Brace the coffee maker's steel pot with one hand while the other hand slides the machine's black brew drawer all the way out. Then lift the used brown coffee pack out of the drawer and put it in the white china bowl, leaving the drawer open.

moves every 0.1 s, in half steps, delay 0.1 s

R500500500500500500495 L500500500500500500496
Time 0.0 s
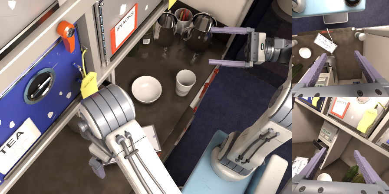C563 R558667373401507509506463593080e587632310 L495665291500600500444500417080e533632237

R492502499501498498500 L501510503502494496500
R477506496501494492495 L502526505505486489496
R461510493503490488500 L505546509508478482500
R451514491506488483495 L507562510511470476496
R445516490506486481500 L508574510512466474500
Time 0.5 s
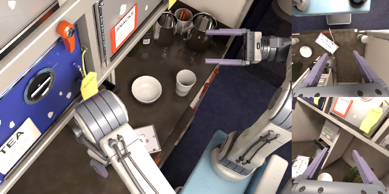C563 R553668372401512505500462593066e587632308 L496670293507600504452507412068e534632236

R443518490507484479495 L509578509512462473496
R442520487507484479500 L510582507512460473500
R442520487507484479496 L512582508515460472497
R443520485507484479500 L512580508515460472500
R446520484507484479495 L508580510515460472496
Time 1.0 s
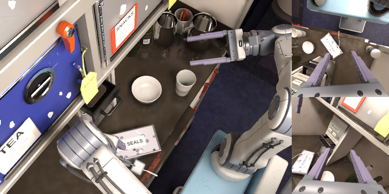C563 R542672370404526495484459590057e587632305 L498686294524596517480522405061e536632233

R446522484507484479500 L505578513512460473500
R447522482509484480495 L502578516512460473496
R447524482509484480500 L497574521511462470500
R449524481509484480496 L490572526511462470496
R450526480509486480500 L483568532513462471500
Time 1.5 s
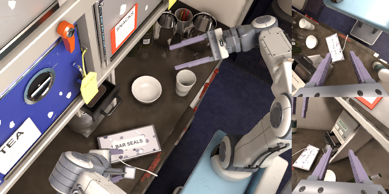C563 R531677366409540486468457585043e587632304 L498702298536588533511531405049e534632235

R450526480508486482495 L475566535513462471496
R451528478508486482500 L469562539513462471500
R451528478508484482495 L461558542511462470496
R452532476509484480500 L453554547511460470500
R454532475509484480495 L447550549511460470496
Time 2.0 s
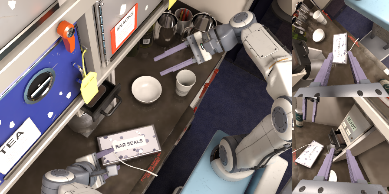C563 R522682363416551481456457579033e588632304 L493713305542577548538533414041e525633240

R454532475511484481500 L441546552511460470500
R455534473511486481496 L438542555511460470496
R455534473511486481500 L432534559511460470500
R456536471511486481500 L430530563511462470500
R458536472510484483500 L426524565511462470500
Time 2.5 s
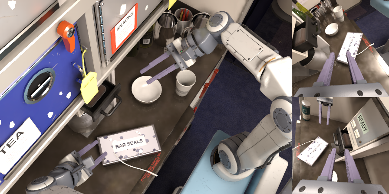C563 R512689357428565476441460570024e589632307 L480722317541563566568527432033e506639248

R458538472510484483500 L426520567512464468500
R459538470510484483500 L425516565513464466500
R459540470512484483500 L424512562513464466500
R459540468512486483500 L423510558513466466500
R461540469512486483500 L425508554515468467500
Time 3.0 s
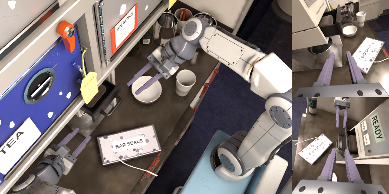C563 R505696352438574474430462561024e587632310 L467725328536549579586515451033e495645253

R464536473511488485500 L429508545515472467500
R470532475510488487500 L437508533515474472500
R478524481507490490500 L453506522512480479500
L473502512
hold
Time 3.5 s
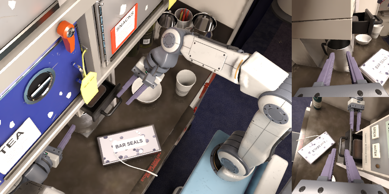C563 R498703346448581474422466552024e583632314 L454727336530535589595501468033e484655257

L497500501501498498500
hold
hold
R487520494500502500500 L504500515
R476538489500504500500 L508500530500502500500
R469548486 L514502546
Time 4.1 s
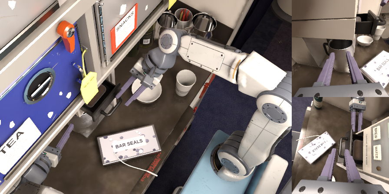C563 R497704346448581475422466552024e582632315 L453727337529534589595500469033e484655258

R471546487 L518502552
R477536487 L520502553500502500500
R483530490 L518502552
R485520493 L514506542
R491512496 L509508528
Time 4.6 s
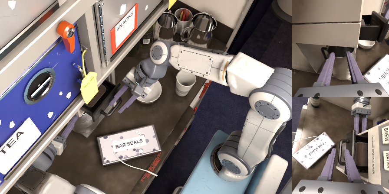C563 R492712344448581475422466553024e578633317 L457727347531534589595500467033e485657263

L504510515
L501512507
hold
hold
hold
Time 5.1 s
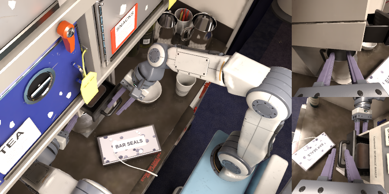C563 R491713343447581475422466553024e578633317 L457728350531534589595500467033e484658265

R500500500500500500476
hold
R500500500
hold
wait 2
R513500491
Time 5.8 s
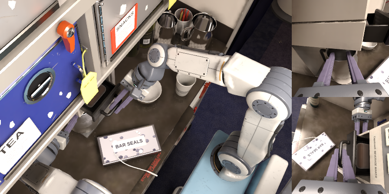C563 R491713343447581475422466553009e578633317 L457729350530534589595501468033e484658265

R528500482
R550500468
R563500458
R569500454
R569500454
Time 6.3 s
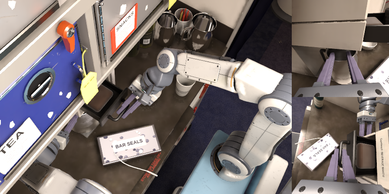C563 R499713338447581475422466553009e583632313 L457729350530534589595501468033e484658265

R559500461
R547500469
R531500479
R519500487
R512500492
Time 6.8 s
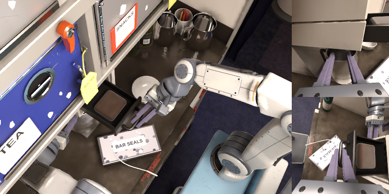C563 R509713331447581475422466553009e594632304 L457729350530534589595501468033e484658265

R506500496
hold
hold
R500500500500500500500
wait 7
R500500500500500500513
hold
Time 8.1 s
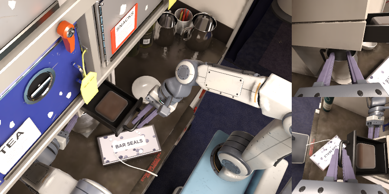C563 R509713331447581475422465553009e595632304 L457729350530534589595501468033e484658265

hold
hold
R504494502
R514472508498500499500 L502498496
R520448514495498502500 L498492490
R513426515484494506500 L492490470
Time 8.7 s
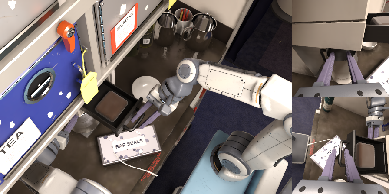C563 R511710332447581475422466553022e596632303 L458728350531534589595500467033e485658265

R498420514474490510509 L486492450
R475432517464488512500 L484496429498496499500
R454454523459488512515 L489496418497490501500
R441476528458488514500 L505494417493482501500
R434492534458488516515 L520494421491474500500
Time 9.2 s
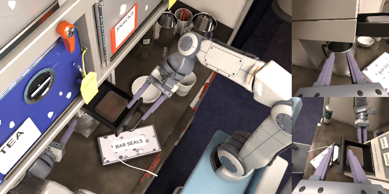C563 R506698336444569454421472554042e586632311 L455727337526535590596500472033e486653257

R432502535456488515500 L531494431491472500500
R429508536457490511523 L533494442491472500540
R430512534458492505500 L522496462493482501540
R436514530464494501500 L514498480496490500540
R454512519474496499500 L505500494497498501511
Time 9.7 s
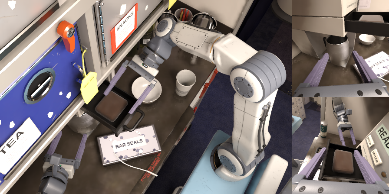C563 R492699343444549433418483555080e569637333 L460726327512540591599499487075e496644250

R475508511487498501500 L501500498500500500500
hold
hold
hold
hold
hold
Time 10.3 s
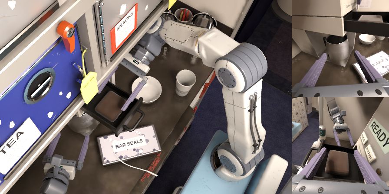C563 R489700344445545430418486555080e566640337 L460726326512540591599499487080e496644250

R496520498502500495500
R494540499504500491500
R494558499508500486500
R495560498508502486500
R497550497508502488500
R499538497507502490500
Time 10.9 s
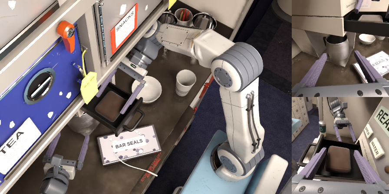C563 R488708344447550431417489555080e564641338 L460726326512540591599499487080e496644250

hold
R500510500502500496500
hold
hold
R500500500
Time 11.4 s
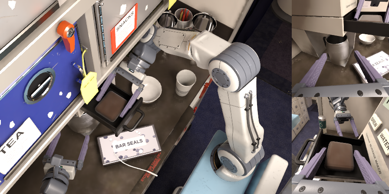C563 R488713344449554433417491556080e562641339 L460726326512540591599499487080e496644250

R500500500500500500462
hold
hold
hold
R500498500
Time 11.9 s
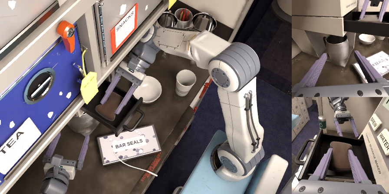C563 R488712344449554433417491556044e562641339 L460726326512540591599499487080e496644250

R502482496500500504500
R505460494498498510500
R512434492497498516500
R522420499496500518500
R539430524499506513500
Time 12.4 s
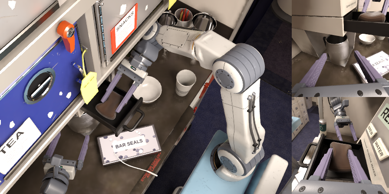C563 R490704343446550432418486555043e566639336 L460726326512540591599499487080e496644250

R559452555501514503500
R571478585502520495500
R579496602503524488500
R579508606503526484500
R576518604504526482500
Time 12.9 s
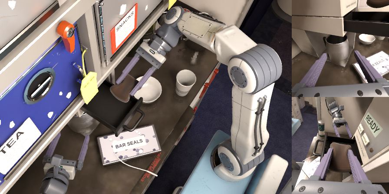C563 R501699356440551439424487564043e572637335 L460726326512540591599499487080e496644250

R561538589505530478500
R547558572506534476500
R534576557507538475500
R529584548507540475500
R527588547507540475500
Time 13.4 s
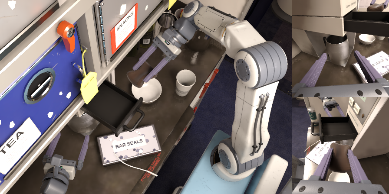C563 R512710372436564456441495580043e577638338 L460726326512540591599499487080e496644250

R526588545507540475500
R528588545507540475500
R528588545507540475500
R528588545508540473500
R526588545507540475500
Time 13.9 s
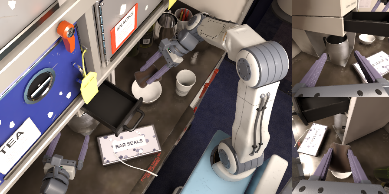C563 R518727382439576477464500593043e577638339 L460726326512540591599499487080e496644250

R517590534505534478500
R508592526506526483500
R496592514
R489582506502508495500
R489558500
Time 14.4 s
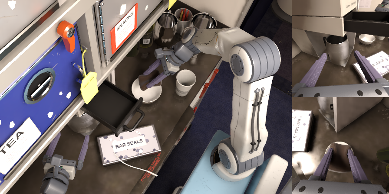C563 R519743386445583489480500598043e575640343 L460726326512540591599499487080e496644250

R494532499
R498512499
hold
hold
hold
R500516500
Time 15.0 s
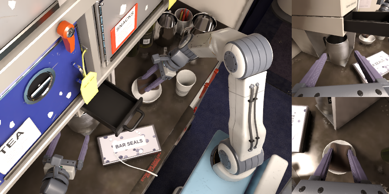C563 R518749386445583489481500598043e572642347 L460726326512540591599499487080e496644250

R499534502
R499546502
R499546502
R500534500
R502524501500500500537
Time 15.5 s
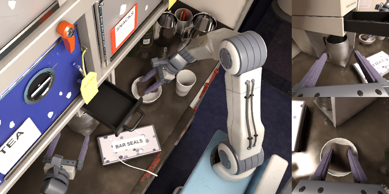C563 R518756387445583489481500598043e570645352 L460726326512540591599499487080e496644250

hold
hold
hold
R500496500
R510480502
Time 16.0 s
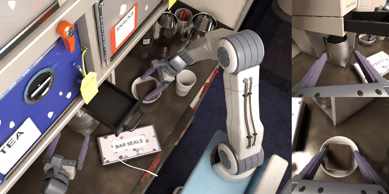C563 R518758387445583489481500598080e570646353 L460726326512540591599499487080e496644250

R520458505
R532434506
R539416507
R542404508
R542398508
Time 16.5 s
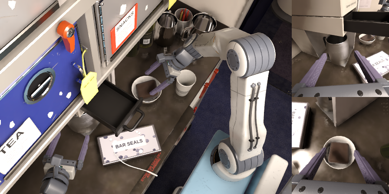C563 R524746388445583489481500598080e575641346 L460726326512540591599499487080e496644250

R539402507
R532416506
R523442504
hold
hold
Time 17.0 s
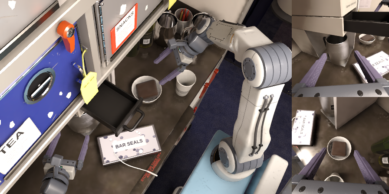C563 R530731389445583489481500598080e580637337 L460726326512540591599499487080e496644250

hold
hold
hold
hold
hold
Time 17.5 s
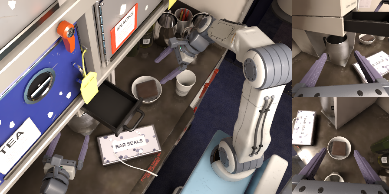C563 R530730389445583489481500598080e580637337 L460726326512540591599499487080e496644250

hold
hold
hold
hold
hold
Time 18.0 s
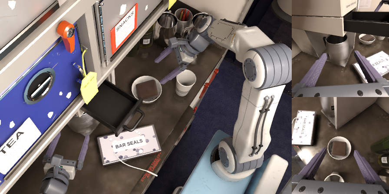C563 R530730389445583489481500598080e580637337 L460726326512540591599499487080e496644250

done
